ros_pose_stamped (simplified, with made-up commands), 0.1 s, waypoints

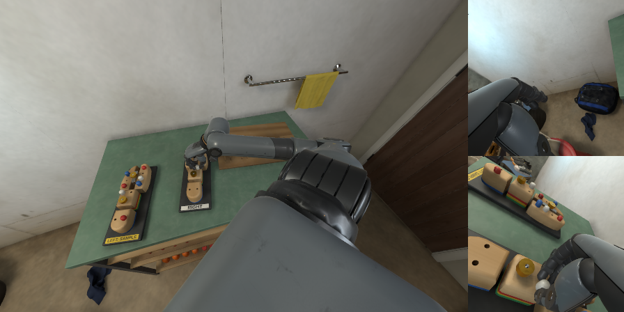R 465 -280 86, 0 0 -100, 85 52 0, 10, tips 16 34 123, 25 61 124, 6 59 125, -14 43 56. L 414 443 356, 0 0 -100, -100 0 0, 96, tips 17 13 122, 29 -106 123, 6 -107 125, -18 -107 121. Base. Head -52 50. Camera 97 -61 629, 39 -51 -77, -79 -61 0
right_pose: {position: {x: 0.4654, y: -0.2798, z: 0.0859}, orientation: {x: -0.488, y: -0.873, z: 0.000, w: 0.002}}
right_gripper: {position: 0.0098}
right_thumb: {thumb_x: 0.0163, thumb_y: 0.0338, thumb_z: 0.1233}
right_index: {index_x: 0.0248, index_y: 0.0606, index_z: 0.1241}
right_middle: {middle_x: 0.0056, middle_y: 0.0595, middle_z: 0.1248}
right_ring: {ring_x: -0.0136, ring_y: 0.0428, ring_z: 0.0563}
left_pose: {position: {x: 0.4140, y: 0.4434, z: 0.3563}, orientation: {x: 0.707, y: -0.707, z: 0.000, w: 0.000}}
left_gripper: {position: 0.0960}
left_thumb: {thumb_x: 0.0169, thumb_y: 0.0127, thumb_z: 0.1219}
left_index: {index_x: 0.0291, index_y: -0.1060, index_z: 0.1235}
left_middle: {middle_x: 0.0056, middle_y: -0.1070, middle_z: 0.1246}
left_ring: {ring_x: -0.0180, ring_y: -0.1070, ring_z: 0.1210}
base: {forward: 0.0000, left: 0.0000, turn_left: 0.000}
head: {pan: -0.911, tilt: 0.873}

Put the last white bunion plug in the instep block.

right_pose: {position: {x: 0.4654, y: -0.2800, z: 0.0854}, orientation: {x: -0.491, y: -0.871, z: 0.000, w: 0.003}}
right_gripper: {position: 0.0000}
right_thumb: {thumb_x: 0.0168, thumb_y: 0.0368, thumb_z: 0.1228}
right_index: {index_x: 0.0247, index_y: 0.0596, index_z: 0.1246}
right_middle: {middle_x: 0.0056, middle_y: 0.0574, middle_z: 0.1243}
right_ring: {ring_x: -0.0135, ring_y: 0.0429, ring_z: 0.0562}
left_pose: {position: {x: 0.4146, y: 0.4433, z: 0.3564}, orientation: {x: 0.707, y: -0.707, z: 0.000, w: 0.000}}
base: {forward: 0.0000, left: -0.0001, turn_left: 0.001}
head: {pan: -0.902, tilt: 0.872}
